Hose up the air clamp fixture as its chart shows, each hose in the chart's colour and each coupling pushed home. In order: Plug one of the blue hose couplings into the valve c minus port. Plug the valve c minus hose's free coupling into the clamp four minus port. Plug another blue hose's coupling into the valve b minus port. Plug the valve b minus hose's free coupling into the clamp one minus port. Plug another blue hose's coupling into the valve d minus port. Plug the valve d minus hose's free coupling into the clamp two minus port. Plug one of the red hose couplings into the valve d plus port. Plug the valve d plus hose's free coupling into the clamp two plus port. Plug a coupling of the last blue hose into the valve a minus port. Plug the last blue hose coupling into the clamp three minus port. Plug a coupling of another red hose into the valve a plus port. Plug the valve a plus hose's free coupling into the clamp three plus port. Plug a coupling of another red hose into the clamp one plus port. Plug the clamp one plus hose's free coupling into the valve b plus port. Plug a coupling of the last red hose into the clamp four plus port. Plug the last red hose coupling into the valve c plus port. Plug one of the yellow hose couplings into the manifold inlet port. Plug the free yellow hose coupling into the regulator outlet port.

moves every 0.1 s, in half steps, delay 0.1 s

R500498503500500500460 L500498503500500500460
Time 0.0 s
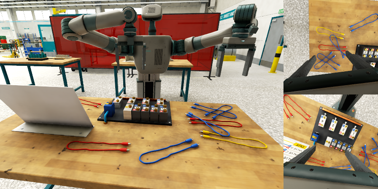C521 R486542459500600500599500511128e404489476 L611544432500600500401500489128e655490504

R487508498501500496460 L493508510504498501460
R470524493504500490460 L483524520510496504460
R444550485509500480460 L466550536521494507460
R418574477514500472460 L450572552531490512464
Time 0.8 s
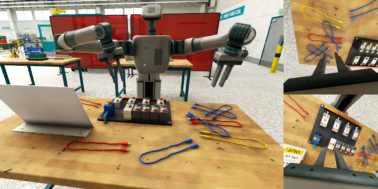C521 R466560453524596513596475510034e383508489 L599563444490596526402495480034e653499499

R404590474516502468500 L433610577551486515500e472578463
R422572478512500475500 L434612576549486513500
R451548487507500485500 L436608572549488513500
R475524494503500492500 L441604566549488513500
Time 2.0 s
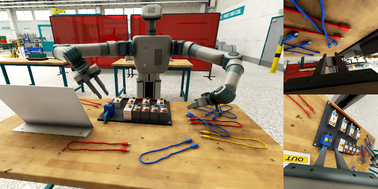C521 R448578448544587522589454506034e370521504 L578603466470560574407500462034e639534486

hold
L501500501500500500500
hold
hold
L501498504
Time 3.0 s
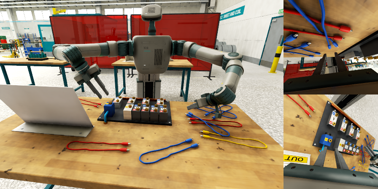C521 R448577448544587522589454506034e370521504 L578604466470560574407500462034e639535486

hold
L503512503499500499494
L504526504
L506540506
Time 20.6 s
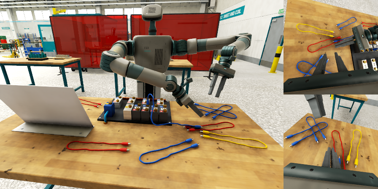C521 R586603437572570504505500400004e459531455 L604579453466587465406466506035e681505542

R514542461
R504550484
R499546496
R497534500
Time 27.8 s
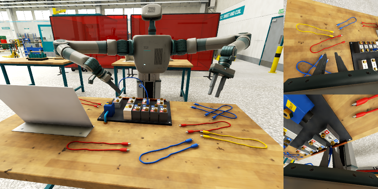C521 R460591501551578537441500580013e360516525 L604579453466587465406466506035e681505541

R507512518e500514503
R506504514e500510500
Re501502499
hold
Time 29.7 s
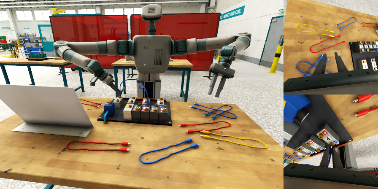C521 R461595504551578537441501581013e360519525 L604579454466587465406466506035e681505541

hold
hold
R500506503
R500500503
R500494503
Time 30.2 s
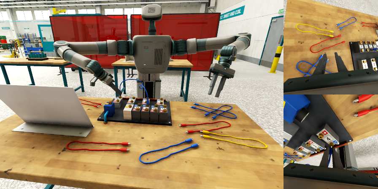C521 R461595504551578537441501581013e360519525 L604579454466587465406466506035e681505541

R500488503
hold
hold
hold
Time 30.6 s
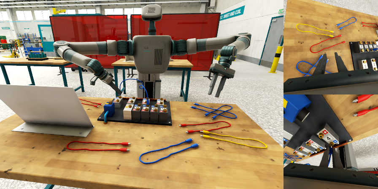C521 R461594504550578536441500581013e360519526 L604579453466587465406466506035e681505541

hold
hold
R499500501497500506500
R499500501494502508500
R497504500493502510500
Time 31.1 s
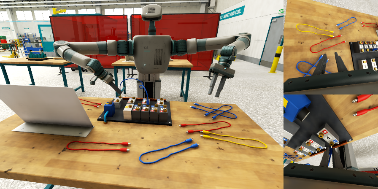C521 R461593504550579536441500581013e360518526 L604579453466587465406466506035e681505541

R497508500494500508500
R499512501494500506500
R500512503497500503500
R500508503
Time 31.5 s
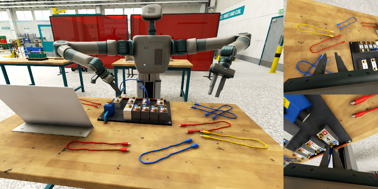C521 R461595504546583533441500581013e360518525 L604579454466587465406466506035e681505541

hold
hold
hold
R500508503
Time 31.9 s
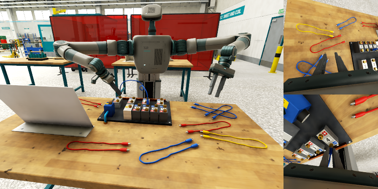C521 R461595504545583533441500581013e360518525 L604579454466587465406466506035e681505541

R500512503
R500518503
R500522503
R500526503
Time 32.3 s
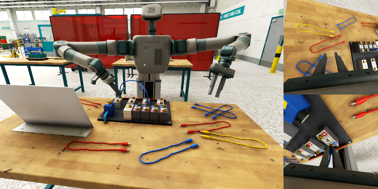C521 R461596504546583533441500581013e360518524 L604579454466587465406466506035e681505541

R500528503
hold
hold
hold
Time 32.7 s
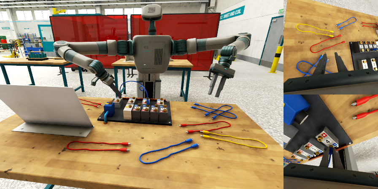C521 R461598504547582533441500581013e360519524 L604579454466587464406466506035e681505541

R500508503 L497502517511496506500
R500500503499500504510 L495508535523492511500
R500498503499500504509 L492516561539486520500
R499496501 L491524582554482526500
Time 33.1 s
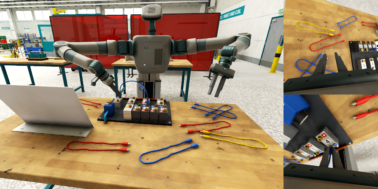C521 R461598504546582533441500581013e360519524 L603579456464588469407463503035e681506542

R493480496 L491530599563478527500
R485464490 L491532607569478527500
R470442481 L489534609573478523500e499516490
R461424474 L489534609576478520500e495516480
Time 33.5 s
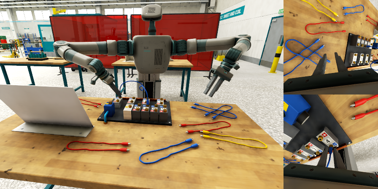C521 R460596503545583533441500581022e360518525 L602584471453588494415453477035e682509543

R456410467499502499500 L488534607579480515500e493514473
R455402463497502497512 L489534606581480511500e489520463
R464396457494502497500 L491536599581484505500
R475392452494504497500 L492538586579486501500e483540449
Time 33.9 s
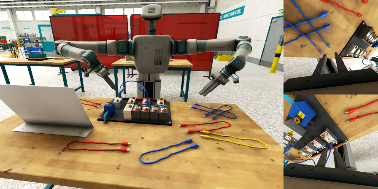C521 R452581497546583531442501582034e358517532 L600591489443578527424463446035e681512540

R496386442493504496500e510470476 L495540564571490498500
R515382432493506496500e516452459 L497540542559492498500
R530382422490506496500e526438441 L500536523542496498500
R542394414490508496500 L500534511525498497500
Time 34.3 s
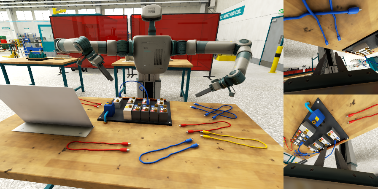C521 R450562487548583527444506583034e358512530 L599597501441561553429491430035e678518531

R550418403490508496500 L500526506513500499500
R556444389490508496500 L500520503
R562470377490506496500 L500512503
R565488369489506494500
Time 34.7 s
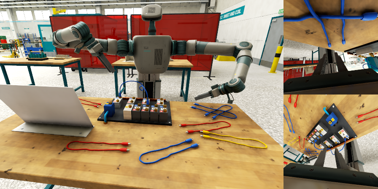C521 R458547471551584520448512585034e364503518 L599603503441554560429500429035e675521525

R566504368489508494500e563472407
R562518372489508494500e564482411
R555540384489508494500e557494424
R546560401490508496500
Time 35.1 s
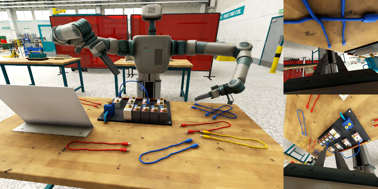C521 R469546448554583514452518586034e375497502 L599603502441554560429500429035e675521525

R535568427490508496500
R523560449492506497500
R512540472
R504520490
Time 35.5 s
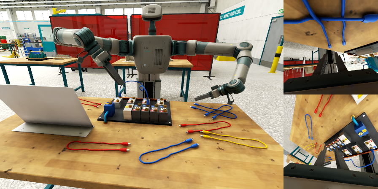C521 R476557433556582508455523587034e381499492 L599603502441554560429500429035e675521525

hold
hold
hold
hold
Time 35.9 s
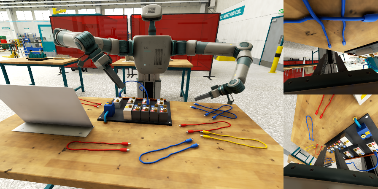C521 R476559432557582506456524587034e382500492 L599603503441554559429500429035e675521525

hold
hold
L501500501
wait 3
L500512503500498500500
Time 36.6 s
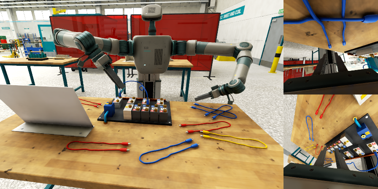C521 R476559431557582506456524587034e382500492 L600604502441554559429500429035e675521525

L499526501
L499540501
L499544501
L500540500
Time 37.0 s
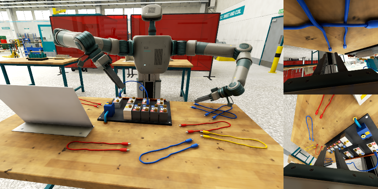C521 R476559432557582506456524587034e382500492 L599608502440554559430500429035e675524525

L499532501
L500518503
L500508503499498499500
hold
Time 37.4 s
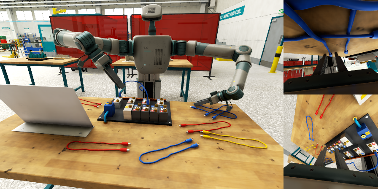C521 R476559431557582506456524587034e382500492 L599614502440554559430500429035e674527523

L500498503499500499466
L501498501500500500500
hold
hold
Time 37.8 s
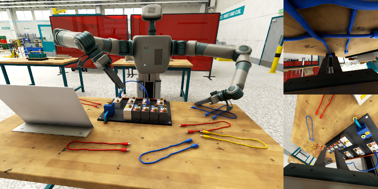C521 R476559431557582506456524587034e382500492 L599614502440554559430500429014e674527523

hold
hold
L499484501
L497466500497500500500
L493442493491502503500
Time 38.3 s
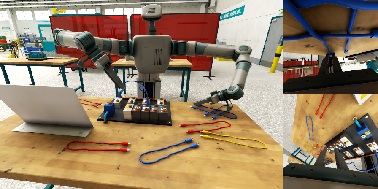C521 R476559431557582506456524587034e382500492 L600612502440554559430500428014e674527523

L487420484484506507500e510464516
L478400466476508510500e504456507
L466388449470512512500e500448500
L455380435463512514500e492452486
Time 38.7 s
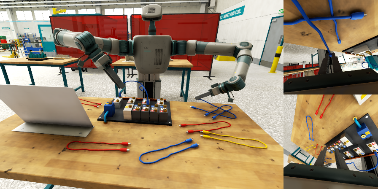C521 R476559432557582506456524587034e382500492 L597599498440558555428490431014e676521527

L450376426462514515500e486450477
L447372420460514514500
L447374420462516512500
L446378416460516511500
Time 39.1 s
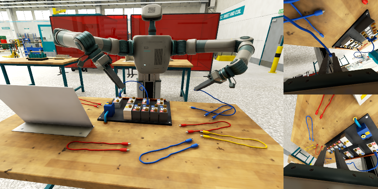C521 R476559431557582506456524587034e382500492 L589578485439565546424469442014e674512524

L443386413460516511500e464446452
L436402403459518510500
L432416393460518508500
L425432383459518507500
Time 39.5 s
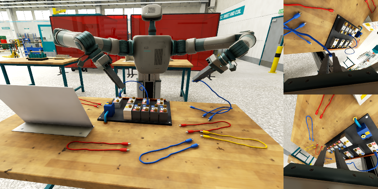C521 R476559432557582506456524587034e382500492 L579559469439571536421453460014e669503517

L422444378459518507500e424472415
L420450373459518507500e417472416
L420450373459518504500
L419450372459518504500
